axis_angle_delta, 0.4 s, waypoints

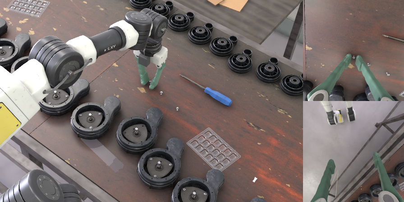R 425 86 195, 0 0 -100, 0 100 0, 124. L 665 757 16, 0 0 -100, 77 -64 0, 15. Camera 503 -343 1241, 10 64 -77, 99 -12 3

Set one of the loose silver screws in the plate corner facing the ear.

right position: 0.0 -0.1 0.0
left rotation: -0.33 -0.77 -0.54 0.9; gripper: 1.0
